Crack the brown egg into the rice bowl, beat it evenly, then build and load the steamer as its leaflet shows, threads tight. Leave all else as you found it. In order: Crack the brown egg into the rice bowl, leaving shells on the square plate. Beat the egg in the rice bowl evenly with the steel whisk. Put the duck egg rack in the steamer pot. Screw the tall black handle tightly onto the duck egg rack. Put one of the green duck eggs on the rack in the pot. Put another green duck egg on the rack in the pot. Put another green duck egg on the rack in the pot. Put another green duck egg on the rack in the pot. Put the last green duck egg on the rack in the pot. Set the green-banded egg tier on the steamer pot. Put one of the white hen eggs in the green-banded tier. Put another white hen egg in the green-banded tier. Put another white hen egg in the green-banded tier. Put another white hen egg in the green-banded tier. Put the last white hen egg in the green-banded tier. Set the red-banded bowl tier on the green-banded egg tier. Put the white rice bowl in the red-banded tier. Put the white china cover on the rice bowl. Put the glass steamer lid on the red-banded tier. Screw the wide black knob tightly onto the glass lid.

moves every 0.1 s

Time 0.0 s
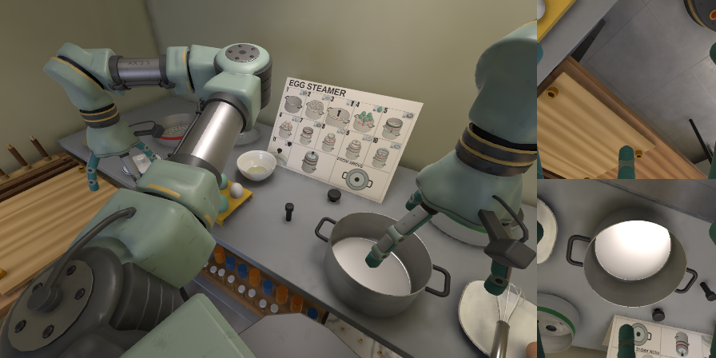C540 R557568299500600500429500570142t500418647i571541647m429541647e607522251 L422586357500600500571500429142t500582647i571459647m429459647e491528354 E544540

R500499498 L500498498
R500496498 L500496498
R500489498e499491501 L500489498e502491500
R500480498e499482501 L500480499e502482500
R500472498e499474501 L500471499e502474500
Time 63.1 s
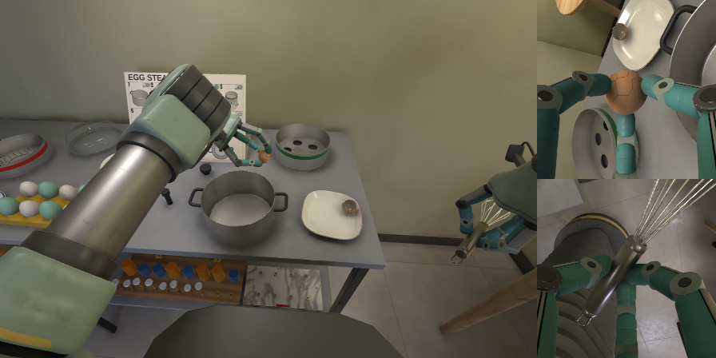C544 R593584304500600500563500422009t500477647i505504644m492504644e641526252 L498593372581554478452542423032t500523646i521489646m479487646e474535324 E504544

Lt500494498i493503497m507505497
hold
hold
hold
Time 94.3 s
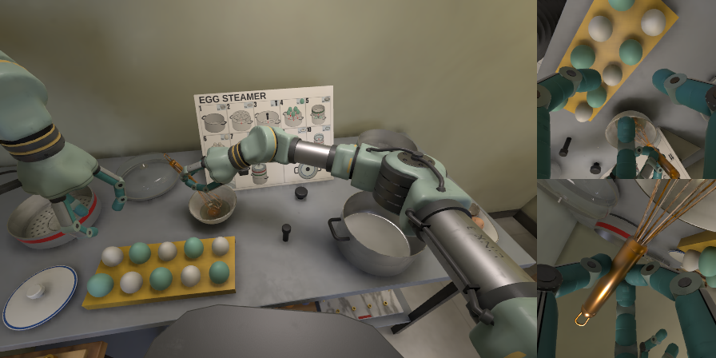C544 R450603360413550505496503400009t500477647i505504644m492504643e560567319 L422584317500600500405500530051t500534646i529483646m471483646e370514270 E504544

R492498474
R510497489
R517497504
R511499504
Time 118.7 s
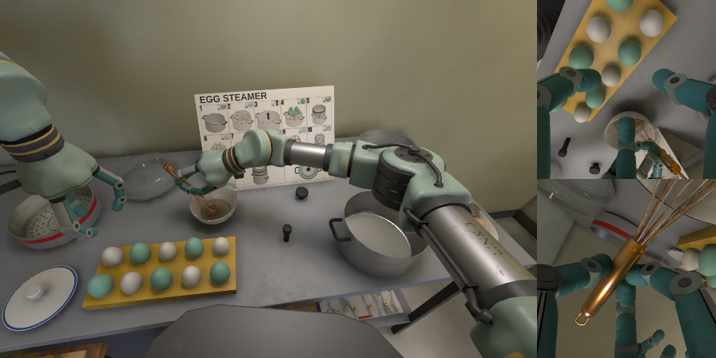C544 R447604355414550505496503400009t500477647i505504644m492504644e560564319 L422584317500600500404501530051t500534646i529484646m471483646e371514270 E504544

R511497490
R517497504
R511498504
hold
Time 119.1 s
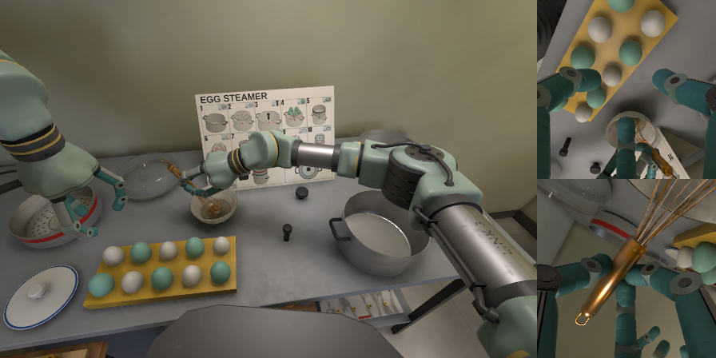C544 R451603356414550505496503400009t500477647i505504644m492504644e563563320 L423584317500600500404500530051t500534646i529484646m471483646e371514271 E504544

hold
hold
hold
hold
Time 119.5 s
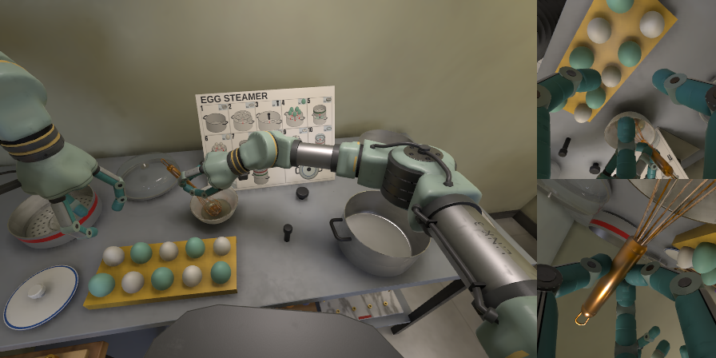C544 R451603356414550505496503400009t500477647i505504644m492504644e563563320 L423584317500600500404500530051t500534646i529484646m471483646e371514270 E504544

hold
hold
hold
R501498500
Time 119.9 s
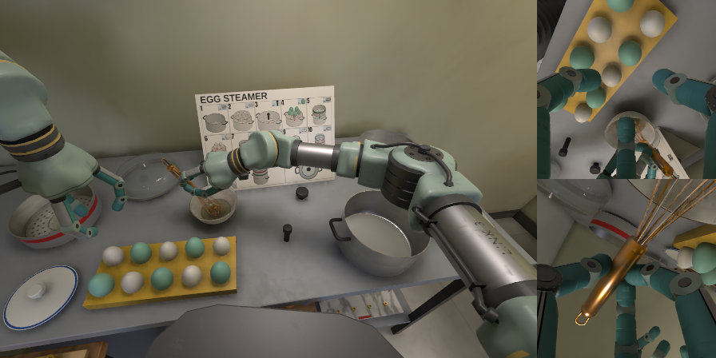C544 R451603356414550505496503400009t500477647i505504644m492504644e563563320 L423584317500600500404500530051t500534646i529484646m471483646e371514270 E504544

R501498508
R499497512
R491497496
R488498474
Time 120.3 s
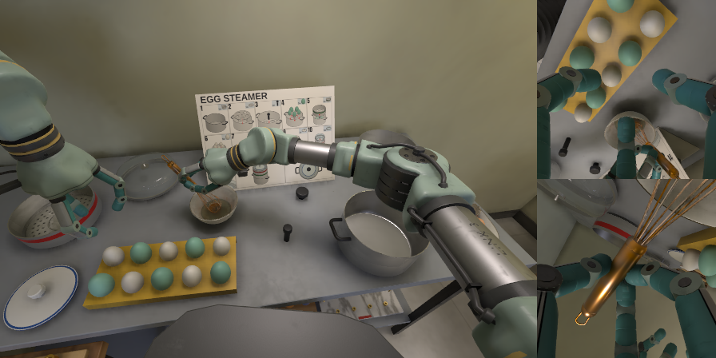C544 R449603357414550505496503400009t500477647i505504644m492504644e561564319 L423584317500600500404500530051t500534646i529484646m471483646e371514270 E504544

R508498472
R533498490
R526498520
R497499532
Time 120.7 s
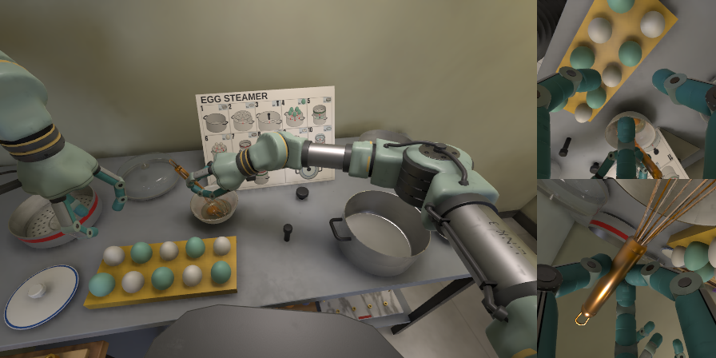C544 R455603357414550506495504400009t500477647i505504644m492504644e568562320 L423584317500600500404500530051t500534646i529484646m471483646e371514271 E504544

R472499509
R472499476
R504498468
R533497485
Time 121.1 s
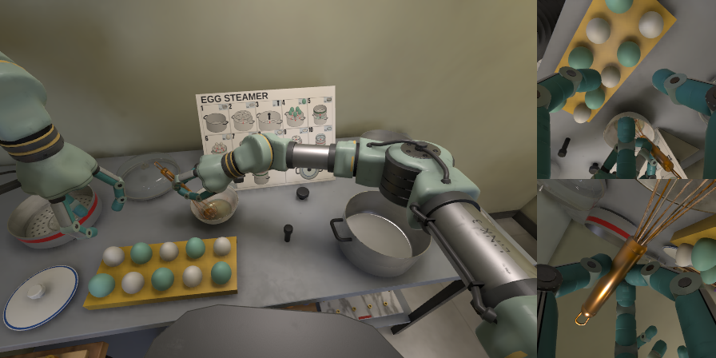C544 R448603352414550505496503400009t500477647i505504644m492504644e563562319 L423584317501600500404501530051t500534646i529484646m471483646e371514270 E504544

R528497518
R498498532
R472499510
R471499477
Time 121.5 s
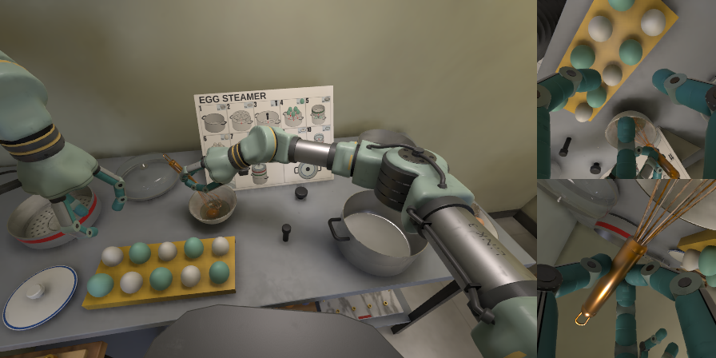C544 R449603359414550505496503400009t500477647i505504644m492504644e560565319 L422584317500600500405500530051t500534646i529484646m471483646e370514270 E504544

R503499467
R534497485
R529497518
R499498533
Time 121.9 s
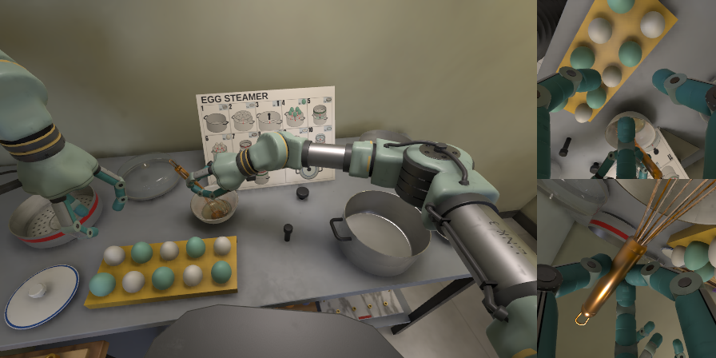C544 R455603357414550506495504400009t500477647i505504644m492504644e569562320 L423584317500600500404500530051t500534646i529484646m471483646e371514271 E504544

R472499510
R471500477
R503499467
R533497485
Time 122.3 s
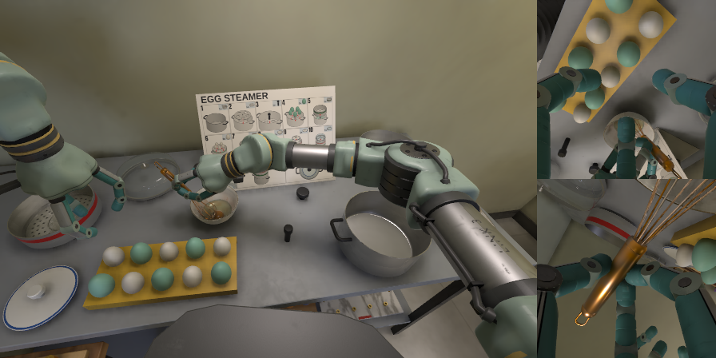C544 R450603352414550505496504400009t500477647i505504644m492504644e563562320 L423584317501600500404501530051t500534646i529484646m471483646e372514270 E504544

R529497518
R499498532
R473499510
R471499477
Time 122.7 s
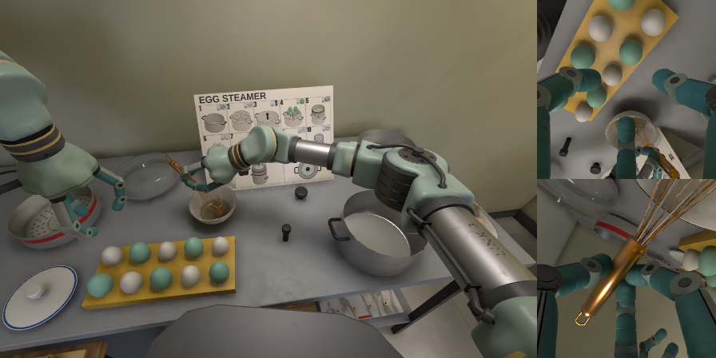C544 R449603359414550505496503400009t500477647i505504644m492504644e560565319 L422584317500600500405500530051t500534646i529484646m471483646e370514270 E504544

R502498467
R533497485
R529497517
R499499532
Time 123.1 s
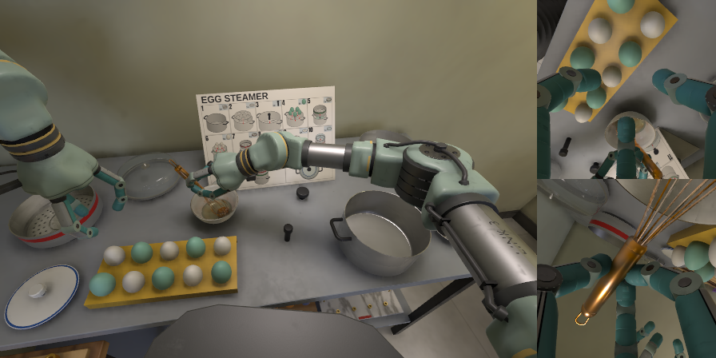C544 R455603357414550506495504400009t500477647i505504644m492504644e568562320 L423584317500600500404500530051t500534646i529484646m471483646e371514271 E504544

R472499510
R471499477
R503498468
R533497485
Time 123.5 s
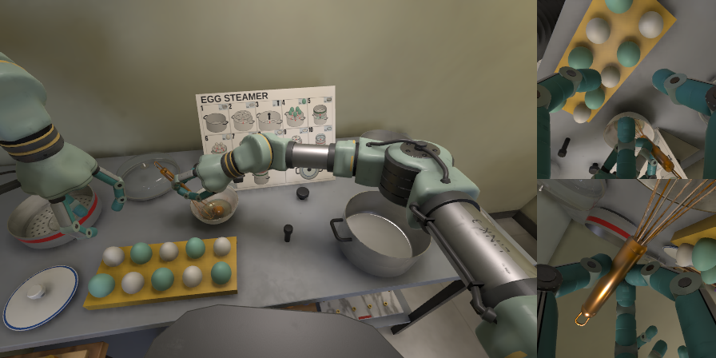C544 R450603352414550505496504400009t500477647i505504644m492504644e563562320 L423584317501600500404501530051t500534646i529484646m471483646e372514270 E504544

R529497518
R499499532
R473500510
R471500477
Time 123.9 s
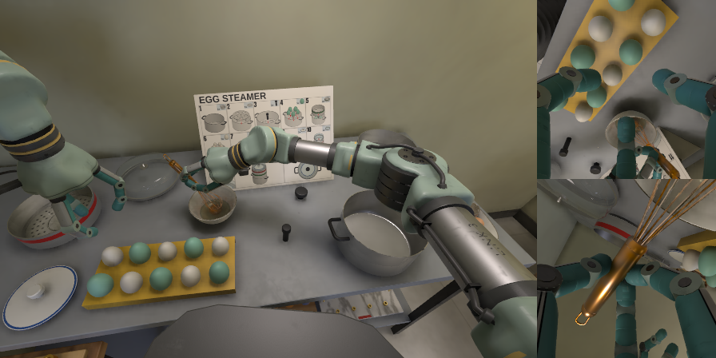C544 R449603359414550505496503400009t500477647i505504644m492504644e560565319 L422584317500600500405500530051t500534646i529484646m471483646e370514270 E504544

R502498467
R533497485
R528497518
R500498532
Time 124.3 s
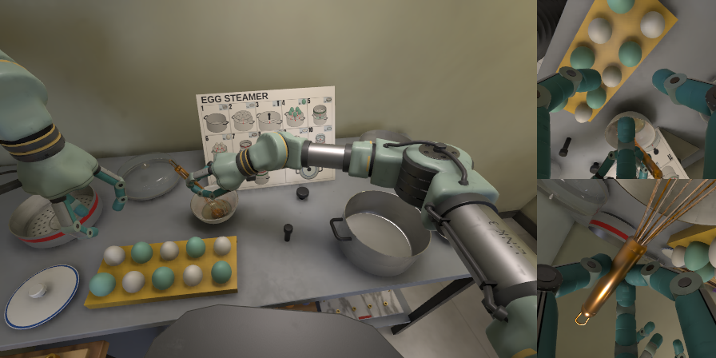C544 R455603357414550506495504400009t500477647i505504644m492504644e568562320 L423584317500600500404500530051t500534646i529483646m471483646e371514271 E504544

R475499511
R474499481
R492499474
R510497490
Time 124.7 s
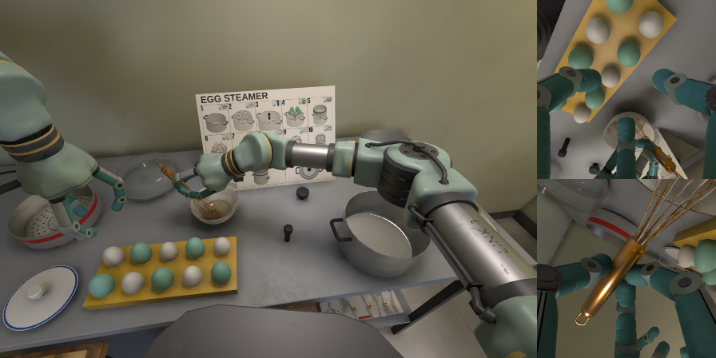C544 R449603354414550505496504400009t500477647i505504644m492504644e562562320 L423584317501600500404501530051t500534646i529484646m471483646e372514270 E504544

R517497504
hold
hold
hold
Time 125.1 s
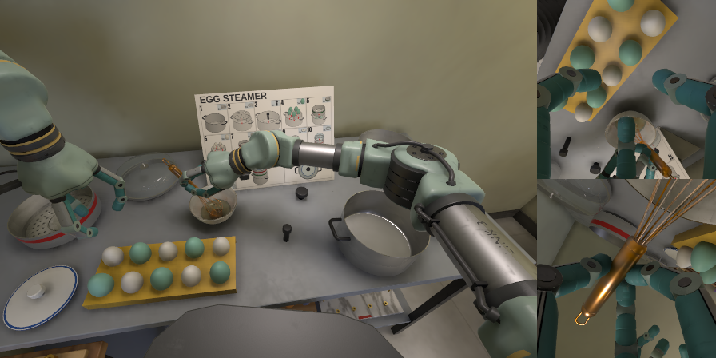C544 R451603356414550505496503400009t500477647i505504644m492504644e564563319 L423584317500600500405500530051t500534646i529484646m471483646e370514270 E504544

hold
hold
hold
hold
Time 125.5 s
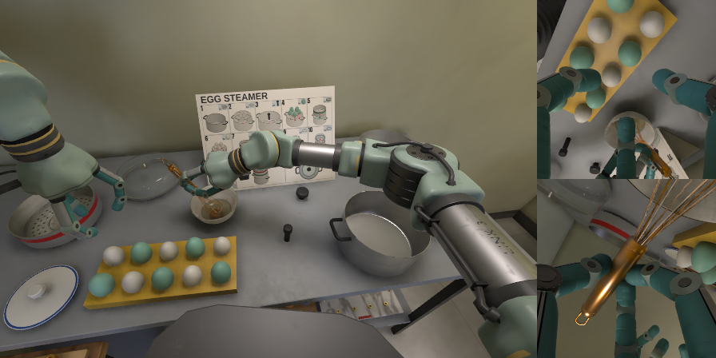C544 R451603356414550505496504400009t500477647i505504644m492504644e564563320 L423584317500600500404500530051t500534646i529484646m471483646e371514270 E504544

hold
hold
hold
hold
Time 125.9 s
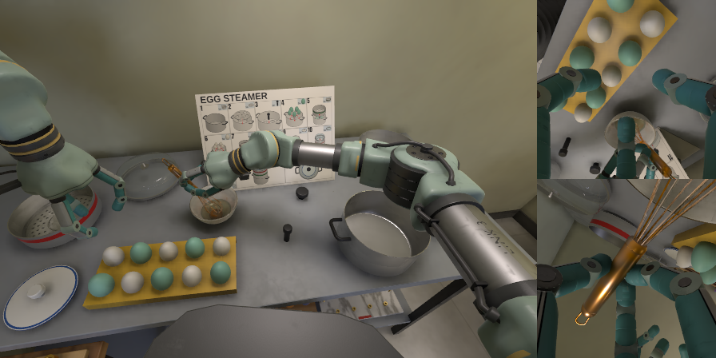C544 R451603356414550505496503400009t500477647i505504644m492504644e564563320 L423584317500600500404500530051t500534646i529484646m471483646e371514270 E504544

hold
hold
R500498509
R497498514
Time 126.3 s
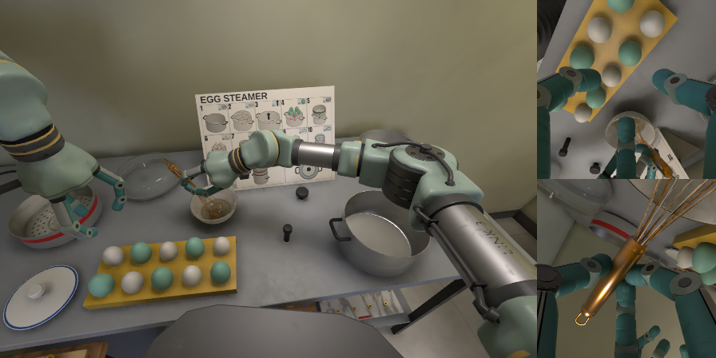C544 R451603357414550505496504400009t500477647i505504644m492504644e564563320 L423584317500600500404500530051t500534646i529484646m471483646e371514270 E504544

R489499498
R486499475
R508499472
R533497490
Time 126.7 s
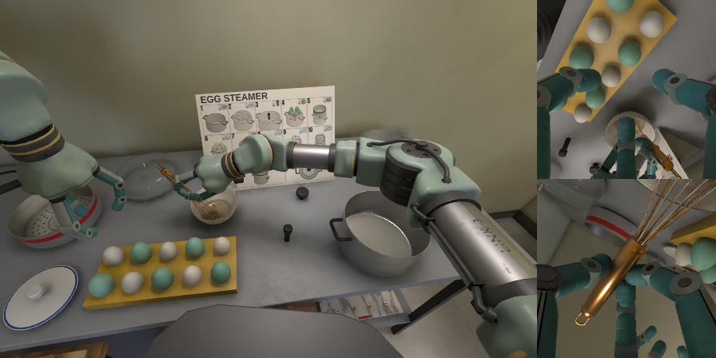C544 R450603352414550505496504400009t500477647i505504644m492504644e562562320 L423584317500600500404500530051t500534646i529484646m471483646e371514270 E504544

R526498520
R497498532
R472499510
R472499477
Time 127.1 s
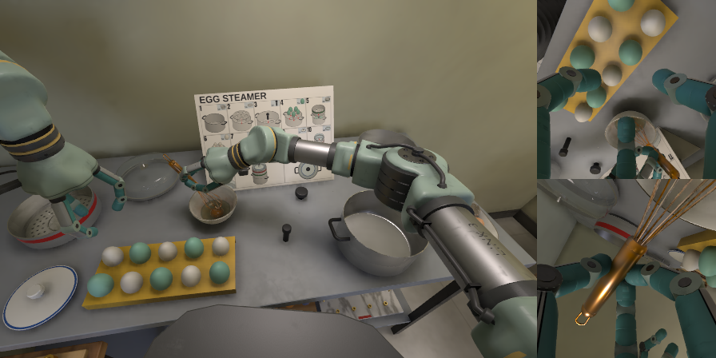C544 R450603360414550505496503400009t500477647i505504644m492504644e560565320 L422584317500600500405500530051t500534646i529484646m471483646e370514270 E504544

R504498468
R534497485
R528497518
R498499532
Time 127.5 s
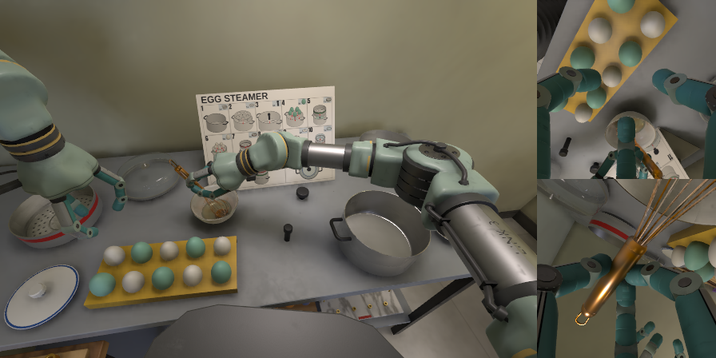C544 R455603357414550506495504400009t500477647i505504644m492504644e568562320 L423584317500600500404500530051t500534646i529484646m471483646e371514271 E504544

R472499510
R471499477
R503498467
R533497485
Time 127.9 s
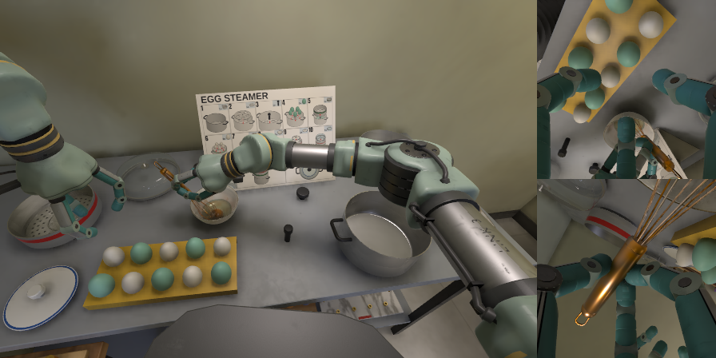C544 R448603353414550505496503400009t500477647i505504644m492504644e562562319 L423584317501600500404501530051t500534646i529484646m471483646e371514270 E504544

R529497518
R499498532
R472500510
R471500477
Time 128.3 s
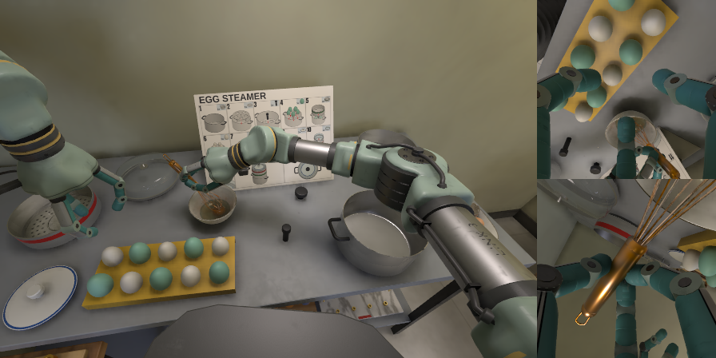C544 R449603359414550505496503400009t500477647i505504644m492504644e560565319 L422584317500600500405500530051t500534646i529484646m471483646e370514270 E504544

R503499467
R534497485
R529497518
R499498532
